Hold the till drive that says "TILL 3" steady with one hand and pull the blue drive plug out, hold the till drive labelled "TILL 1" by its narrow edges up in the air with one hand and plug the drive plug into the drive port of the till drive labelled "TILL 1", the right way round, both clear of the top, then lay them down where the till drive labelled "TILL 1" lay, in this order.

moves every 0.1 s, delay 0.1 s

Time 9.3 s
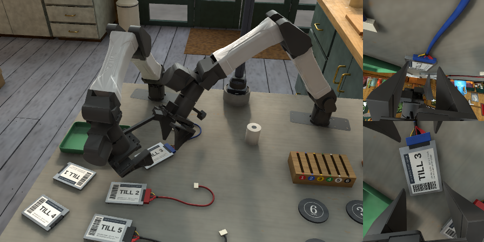C538 R473669419522596519561502421075 L489666431446573459558497419058

R500501498
R500500499500500501500
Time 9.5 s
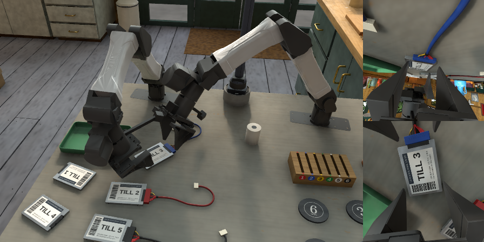C538 R473669419522596518561501421075 L489666431446573459558497419058

hold
R499501499
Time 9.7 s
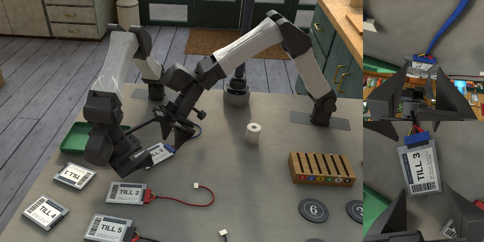C538 R473669419521596518561501421075 L489666431446573459558497419058

R499503500 L499503500
R499505500 L500506501499500500500
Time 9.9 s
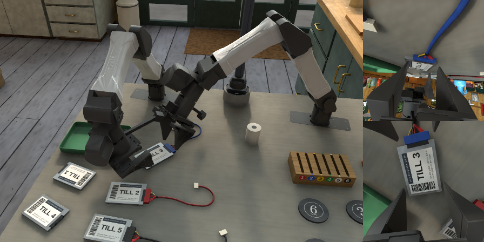C538 R472670419521596518561501421075 L489666431446573459558497419058

R500507500 L500508501
R500508500 L500509499
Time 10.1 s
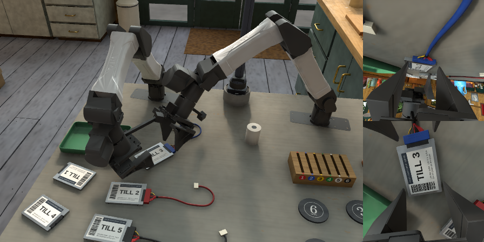C538 R473671419521596518561501421075 L489667432446573458558497419058

R499508500 L499509499
R499506500 L499508500
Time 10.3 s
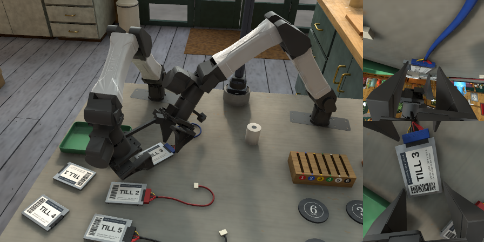C538 R472672419521596518561501421075 L489669431446573458558497419058

R500504500 L499505500
hold
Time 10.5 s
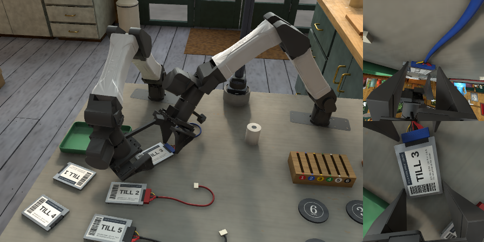C538 R473672419521596518561501421075 L489669432446573458558497419058

hold
R499502500500500501487 L499503499500500500480
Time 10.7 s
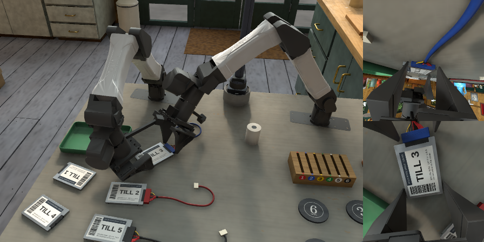C538 R473672419521596518561501421075 L489669432446573458558497419058

hold
hold
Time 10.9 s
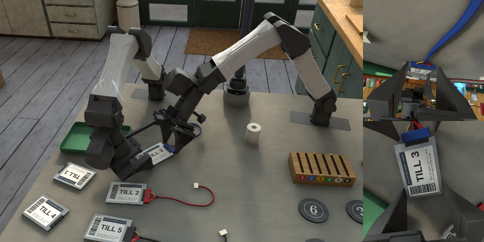C538 R473672419521596518561501421069 L489669431446573459558497419045

hold
hold
hold
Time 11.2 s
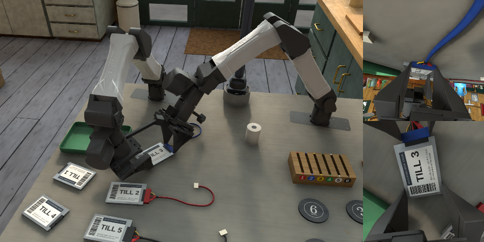C538 R473672419521596518561501421069 L489669431445573459558497419045

R496506494498500503490 L500502500500500499490
R492510488495499505500 L502502501
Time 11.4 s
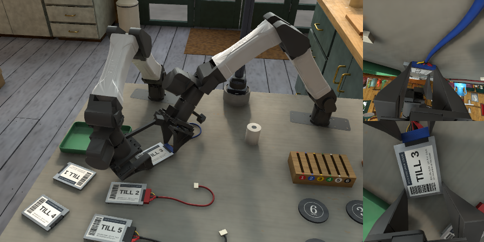C538 R473673419521596518561501421069 L489669432445573459558497419045

R487514480491499508500 L508505503501501496500
R482517473488499510500 L516510505503501492500
R478518468486499512500 L526515510505502487500
R476519463483499513500 L536521514506502482500
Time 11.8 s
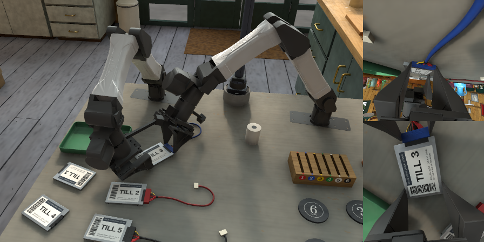C538 R472673418520596517561501421069 L489670432446574460558498418045

R474520459482499515500 L545525516507502477500
R472520456480499516500 L553527519509503474500
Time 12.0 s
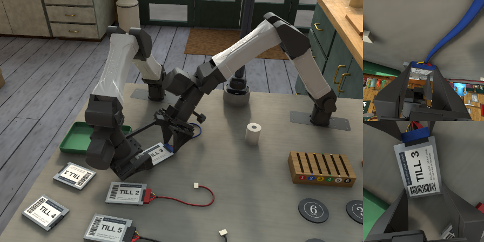C538 R472673418520597517561501421069 L490670433446574460557498418045

R469521452479499517500 L559529521510503472500
R467521449478500518500 L564531522510503469500
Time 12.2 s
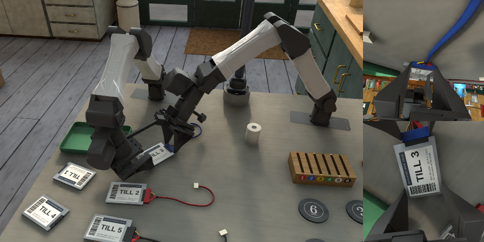C538 R472673418520597516561501421069 L490670433447575461557498418045

R465522446476500519500 L568533523510503467500
R463523444475500520500 L570534524511503466500
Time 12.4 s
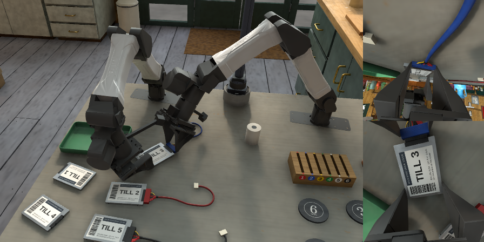C538 R471673417519597515561501421069 L492670434449578462557497418045

R463523443475499520500 L571534523510504466500
R463523442475499520500 L573535524511505465500
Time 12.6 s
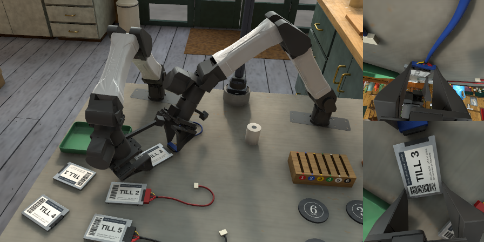C538 R471673417518597515561501421069 L493670434450578463558497418045

R462523442474499520500
hold
